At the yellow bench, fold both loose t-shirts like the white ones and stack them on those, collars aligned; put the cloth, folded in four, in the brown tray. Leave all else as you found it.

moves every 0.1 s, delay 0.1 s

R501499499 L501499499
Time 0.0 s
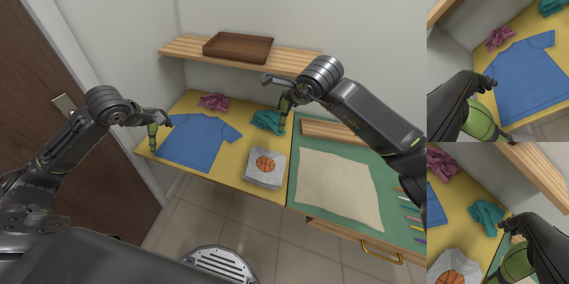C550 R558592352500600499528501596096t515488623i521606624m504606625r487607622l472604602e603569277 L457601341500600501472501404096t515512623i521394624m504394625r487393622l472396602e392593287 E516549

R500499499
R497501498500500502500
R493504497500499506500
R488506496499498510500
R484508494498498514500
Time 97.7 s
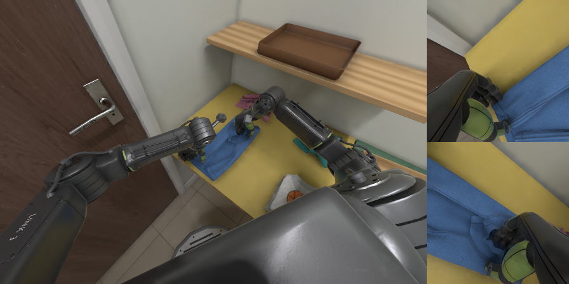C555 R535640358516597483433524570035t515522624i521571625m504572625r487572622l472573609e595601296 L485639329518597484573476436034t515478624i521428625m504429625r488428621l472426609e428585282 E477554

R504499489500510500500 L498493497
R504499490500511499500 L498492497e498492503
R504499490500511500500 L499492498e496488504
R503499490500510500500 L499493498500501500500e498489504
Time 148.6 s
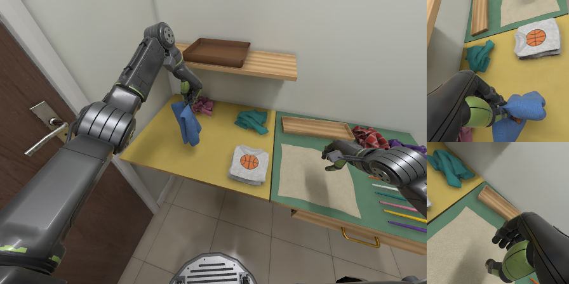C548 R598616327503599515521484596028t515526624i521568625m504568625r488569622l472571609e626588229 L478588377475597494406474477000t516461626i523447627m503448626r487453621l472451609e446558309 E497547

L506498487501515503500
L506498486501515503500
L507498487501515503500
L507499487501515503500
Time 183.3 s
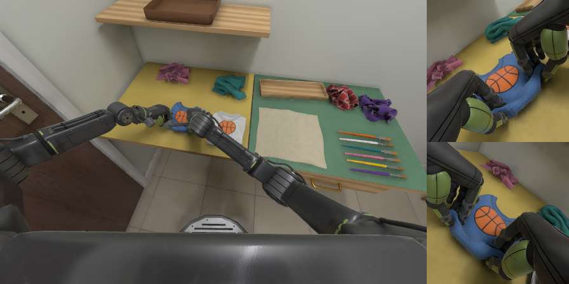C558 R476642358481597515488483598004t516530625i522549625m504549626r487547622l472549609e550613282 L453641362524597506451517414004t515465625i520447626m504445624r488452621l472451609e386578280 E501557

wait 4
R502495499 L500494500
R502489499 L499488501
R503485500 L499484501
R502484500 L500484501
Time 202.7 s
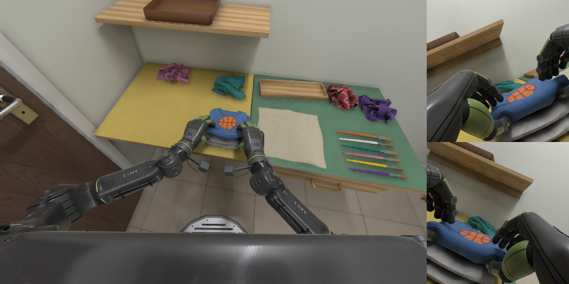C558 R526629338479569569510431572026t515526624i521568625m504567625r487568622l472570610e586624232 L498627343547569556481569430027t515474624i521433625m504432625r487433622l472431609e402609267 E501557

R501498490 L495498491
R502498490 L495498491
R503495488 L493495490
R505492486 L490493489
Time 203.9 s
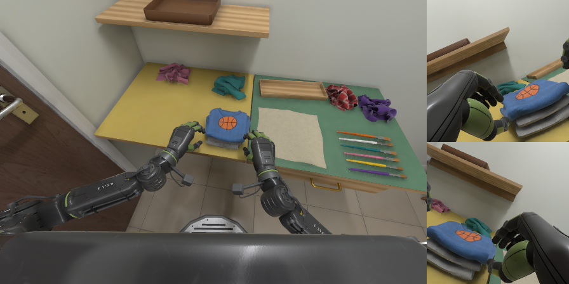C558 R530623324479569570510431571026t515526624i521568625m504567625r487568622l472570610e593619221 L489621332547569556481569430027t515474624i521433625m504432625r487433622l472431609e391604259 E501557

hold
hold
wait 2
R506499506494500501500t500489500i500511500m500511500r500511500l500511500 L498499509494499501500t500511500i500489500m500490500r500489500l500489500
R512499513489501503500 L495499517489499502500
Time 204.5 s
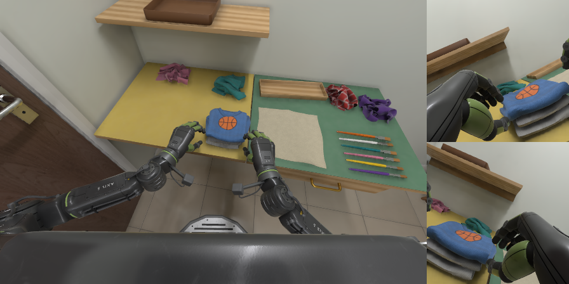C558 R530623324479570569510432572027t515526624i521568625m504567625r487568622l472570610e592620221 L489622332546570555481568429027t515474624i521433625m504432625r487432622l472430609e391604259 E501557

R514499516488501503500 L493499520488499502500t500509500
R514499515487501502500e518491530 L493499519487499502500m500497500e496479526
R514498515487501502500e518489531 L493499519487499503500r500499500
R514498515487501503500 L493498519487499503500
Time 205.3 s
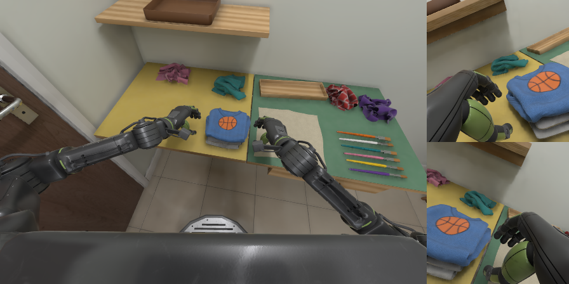C558 R542624336473588538517465592048t515515624i521579625m504578625r487579622l472581610e605612243 L484622349539588526480535409048t515485624i521422625m504422625r487421622l472420609e390589278 E501557

R507508524489500503500 L503508525488500501500
R507508524489501504500 L504508525488500501500
R506508524489501504500 L504508524488500501500
R506508524489500503500 L503508524489499501500e518487523
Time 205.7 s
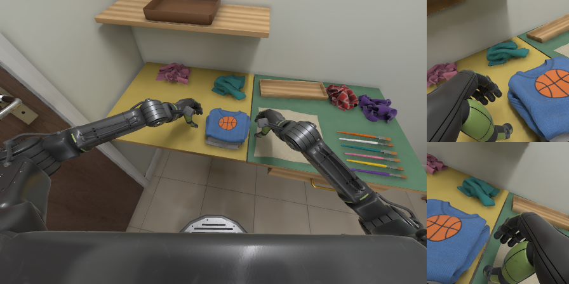C558 R545628347468592523519483597048t515515624i521579625m504578625r487579622l472581610e604609254 L485626359538592508480517404048t515485624i521422625m504422625r487421622l472420609e396584288 E501557

R506508524489500503500 L503508524489499501500
R506508522490500504500 L503508523489500500500
R503508513494500502500 L503509513493500500500
R500509503 L502509503
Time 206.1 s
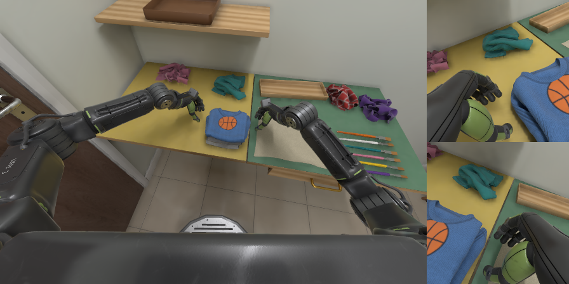C558 R547632356463593508520500598048t515515624i521579625m504578625r487579622l472581610e601607265 L486631369537593493480500402048t515485624i521422625m504422625r487421622l472420609e405579297 E501557

R499510498 L501510498
R499511498 L500511498
R499511500 L500511499
R498511500 L501511499
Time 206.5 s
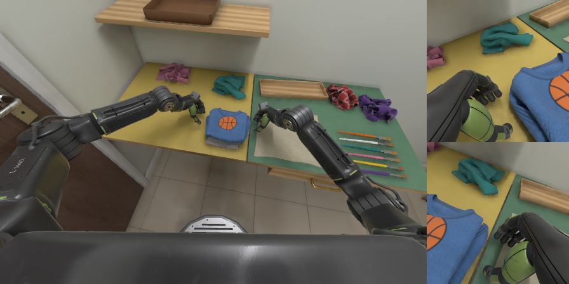C558 R547637356464593507520500598048t515515624i521579625m504578625r487579622l472581610e600608265 L487636369537593492480500402048t515485624i521422625m504422625r487421622l472420609e407581298 E501557

R499506500 L501506499
R499501499 L500501499
hold
hold
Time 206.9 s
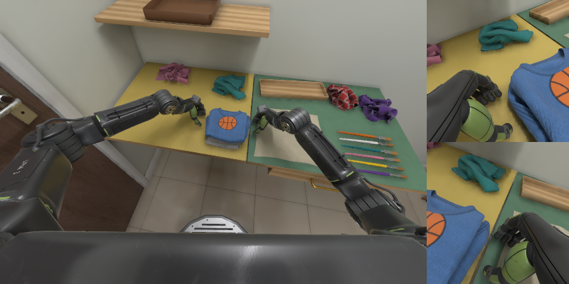C558 R547640356464593507520500598048t515515624i521579625m504578625r487579622l472581610e599609264 L487638369537593492480500402048t515485624i521422625m504422625r487421622l472420609e408582297 E501557

hold
hold
L499498499
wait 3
R498498500 L502498498
R495498500 L505498498
R494499500 L506498498
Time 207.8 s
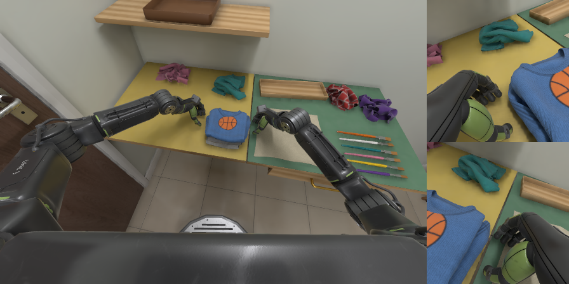C558 R546640357464593508520500598048t515515624i521579625m504578625r487579622l472581610e599609264 L487638369537593492480500402048t515485624i521422625m504422625r487421622l472420609e408582297 E501557

R494499500 L506499498
R494498501e498498504 L506499498
R494498501 L506498498
R494498500 L505498498
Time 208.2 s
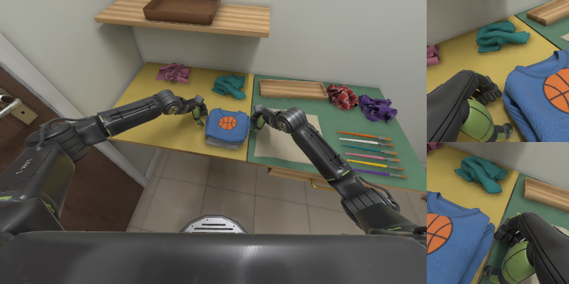C558 R544640357464593507520500598048t515515624i521579625m504578625r487579622l472581610e598609266 L490638368537593492480500402048t515485624i521422625m504422625r487421622l472420609e409583298 E501557

R494498500 L505498497
R495497500 L505497498
R495496500 L505496498
R495495500 L505495498
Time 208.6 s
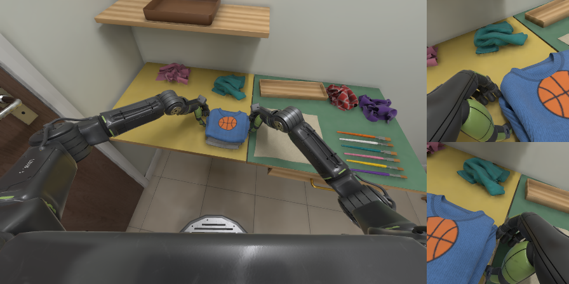C558 R541639358464593507520500598048t515515624i521579625m504578625r487579622l472581610e596609267 L492638368537593492480500402048t515485624i521422625m504422625r487421622l472420609e411583299 E501557

R495495500 L504495498
R495495500 L504495499
R495495500 L504495499
R495494500 L504494498
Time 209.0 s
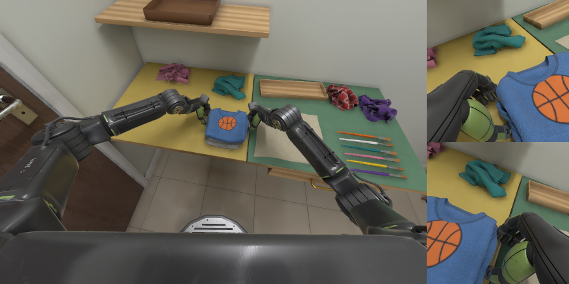C558 R539638358464593507520500598048t515515624i521579625m504578625r487579622l472581610e595609268 L494636367537593492480500402048t515485624i520422625m504422625r487421622l472420609e411583299 E501557

R495493500500500501500i501499500 L505493498
R494493500 L506493498i502499501
R494493499 L506494497
R493493499i503500501 L507494496
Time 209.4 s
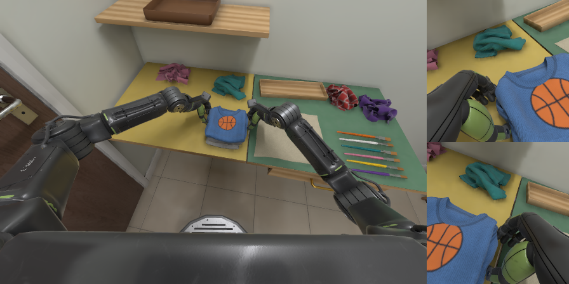C558 R539636358464593507521500598048t515515624i519578625m504578625r487579622l472581610e594609270 L495634368536593493481500402048t515485624i519422625m504422625r487421622l472420609e412582300 E501557

R492494500 L508494496
L508495496
R499498499i500500499 Li501501500
R500498499i499500499 L500499499i500501499
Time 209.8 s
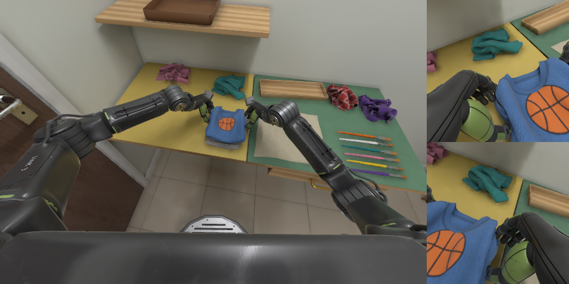C558 R536634359463593507520500598048t515515624i522578626m504578625r487579622l472581610e593609271 L497632367537593493481500402048t515485624i521421626m504422625r487421622l472420609e413582300 E501557

Ri499500500
Li499500500
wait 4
R498498499 L502498499
R496497500 L504497498
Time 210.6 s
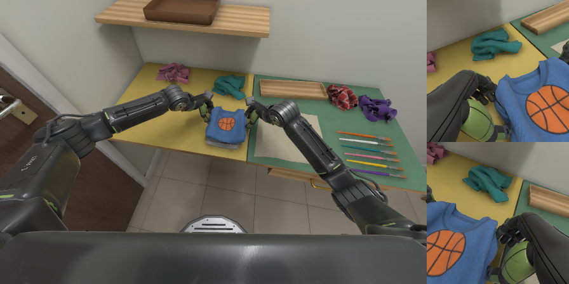C558 R536634359463593507520500598048t515515624i521578626m504578625r487579622l472581610e593609271 L497632367537593492480500402048t515485624i521422626m504422625r487421622l472420609e413582300 E501557

R494497500 L505497498
R494498500 L505497498
R494498500 L505498498
R494498501 L505498498
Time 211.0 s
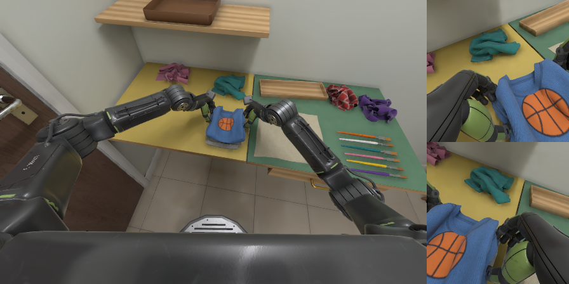C558 R534633359463593507520500598048t515515624i521578626m504578625r487579622l472581610e592609272 L499631366537593492480500402048t515485624i521422626m504422625r487421622l472420609e414582301 E501557

R496499500 L504499498
hold
hold
hold
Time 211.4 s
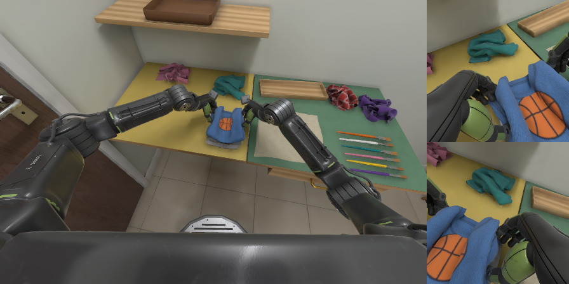C558 R533633359463593507520500598048t515515624i521578626m504578625r487579622l472581610e591610273 L501631366537593492480500402048t515485624i521422626m504422625r487421622l472420609e415582301 E501557

R504498498 L495498500e497496501
R508497498 L491498501e494495500
R509497497 L490497501
R510497497 L490497501
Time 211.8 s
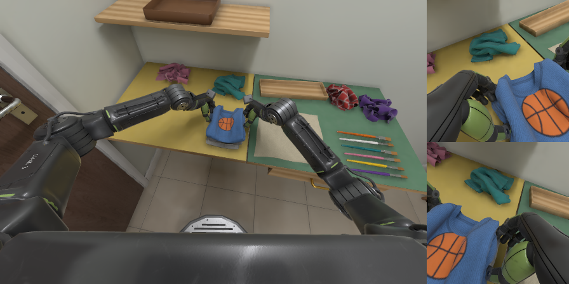C558 R535632359463593507520500598048t515515624i521578626m504578625r487579622l472581610e592609272 L499631366537593492480500402048t515485624i521422626m504422625r487421622l472420609e413581301 E501557

R510498497 L490497501
R509497498 L490497501
R511494498 L489494502
R512491497 L487491502
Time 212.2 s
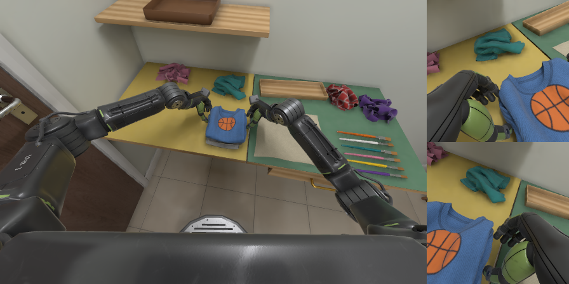C558 R539631358463593507520500598048t515515624i521578626m504578625r487579622l472581610e595608270 L494630367537593492480500402048t515485624i521422626m504422625r487421622l472420609e411580300 E501557

R512489496 L487489501
R513489496 L487489501
R513490496 L487489502
R512491497 L488490502
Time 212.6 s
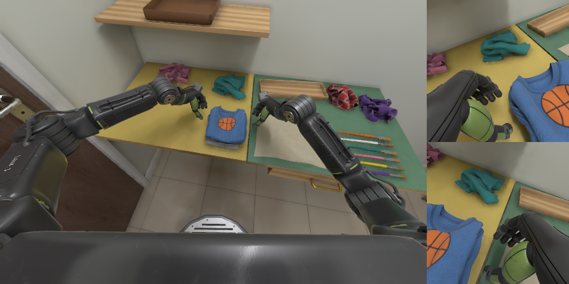C558 R545627357463593508520500598048t515515624i521578626m504578625r487579622l472581610e599606269 L489626368537593492480500402048t515485624i521422626m504422625r487421622l472420609e407578299 E501557

R506494498 L493494501
R502497499
L499499499
L499499499
hold
R501498495502498497500 L495499495503499502500t500512500i500488500m500488500r500488500l501492500
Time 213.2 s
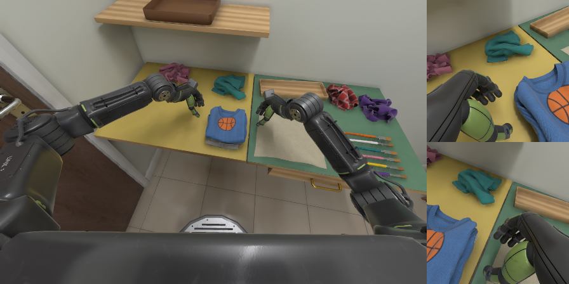C558 R548626356463593507520500598048t515515624i521578626m504578625r487579622l472581610e602605268 L486624369537593492480500402048t515485624i521422626m504422625r487421622l472420609e405576298 E501557

R502497488504495493500 L488499488507496506500l501491500
R502496483506493491500 L483498483510495508500
R503496482507492490500 L481497482511495508500l500498499
R503497482507492490500 L481498482511495509500l500497499e484502486
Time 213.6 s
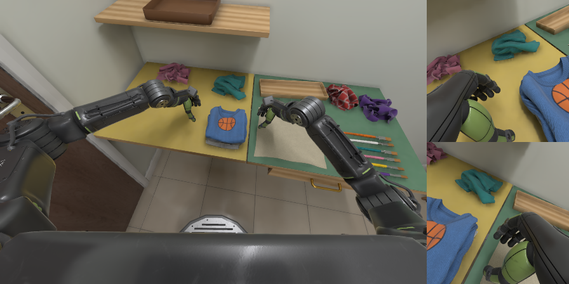C558 R549625352471595510513493599048t515515624i521578626m504578625r487579622l472581610e605604265 L481624365530595503485508402070t515495624i521411626m504411625r487410622l473411609e400577295 E501557

R503497482506493490500 L482498482511495509500e487501488
R504497483506493490500 L482499483511495508500l500498500
R504497482507492490500 L482499483511495509500l500499500
R503497482507492490500e514490487 L482498483511494509500
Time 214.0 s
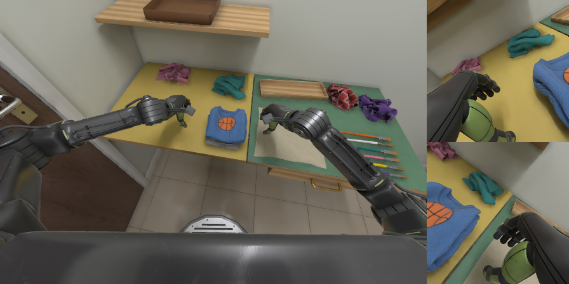C558 R551624345484597517500482598048t515515624i521578626m504578625r487579622l472581610e610602259 L472623359517596522491523403072t515497624i521410626m504410625r487410622l473408608e393578289 E501557

R503497482506493490500 L482499483510494509500
R503497486504494492500 L486499486508496507500
L493499493
hold
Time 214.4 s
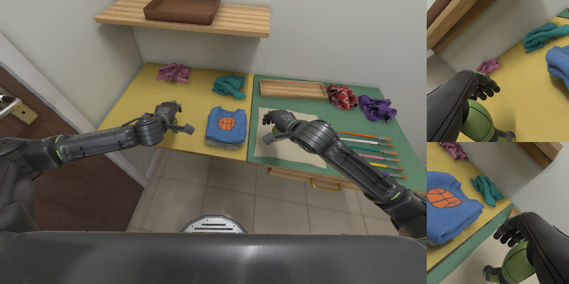C558 R553623339496597525486475596048t515515624i521578626m504578625r487579622l472581610e615598254 L464623353503593537495537407072t515497624i521410626m504410625r487410622l473408608e390581284 E501557

hold
hold
R500499499501500500500
hold
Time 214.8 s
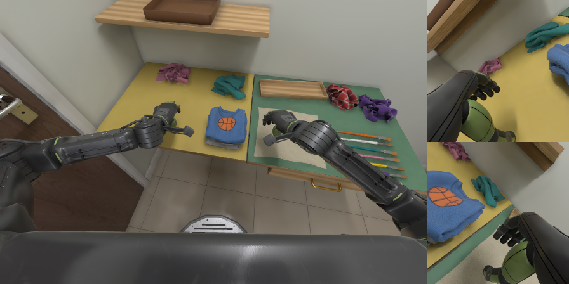C558 R553623338496597525485475596048t515515624i521578626m504578625r487579622l472581610e616598254 L464623352502593537495537407072t515497624i521410626m504410625r487410622l473408608e390581283 E501557

hold
hold
R500497499 L500497499
R500491499e500492501 L500491499e500491501
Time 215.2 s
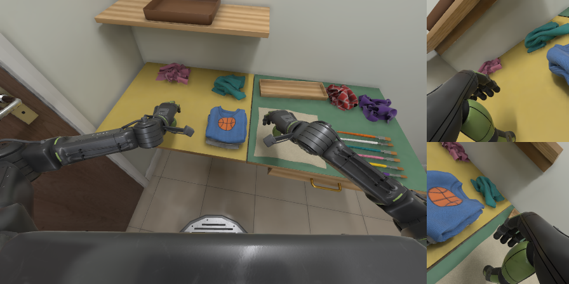C558 R553623338496597526485474595048t515515624i521578626m504578625r487579622l472581610e616598254 L464623352502593537495537407072t515497624i521410626m504410625r487410622l473408608e390581283 E501557

R500483499e500484500 L500483499e500483501
R499476499e500479501 L500476499e500479500
R499474499e500478502 L500474499e500478500
R500476499e500479501 L500476499e500478500
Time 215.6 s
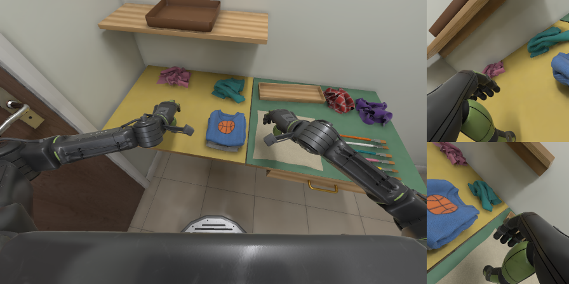C558 R553621338496597526485474595048t515515624i521578626m504578625r487579622l472581610e616599254 L464621352502593537495537407072t515497624i521410626m504410625r487410622l473408608e389581284 E501557

R500478499e500480500 L500478499e500479500
R499480499e500480500 L500480499e500480500
R499479499e500480501 L499479499e500480500
R500480499e500481500 L499481499e500481500
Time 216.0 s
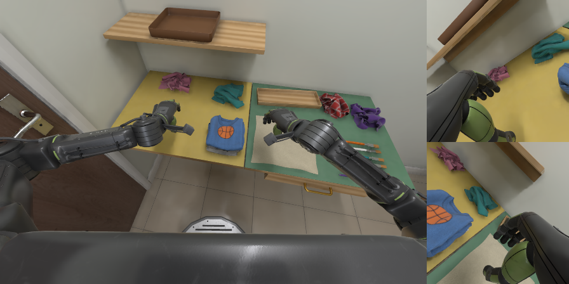C558 R553621338496597526485474595048t515515624i521578626m504578625r487579622l472581610e616598254 L464621352502593537495537407072t515497624i521410626m504410625r487410622l473408608e389581284 E501557

R500484499e499482498 L500485499e501483499
Re499488498 L500492499e501489499
hold
hold
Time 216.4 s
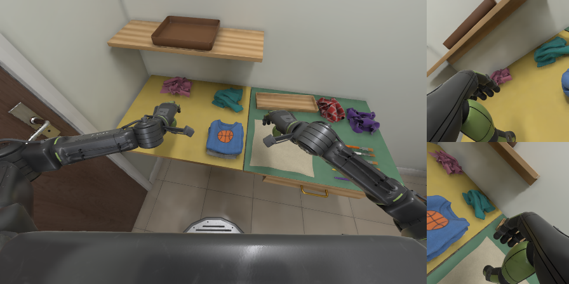C558 R553623338496597526485474595048t515515624i521578626m504578625r487579622l472581610e616598253 L464623352502593537495537407072t515497624i521410626m504410625r487410622l473408608e390581283 E501557

hold
hold
hold
B506499494
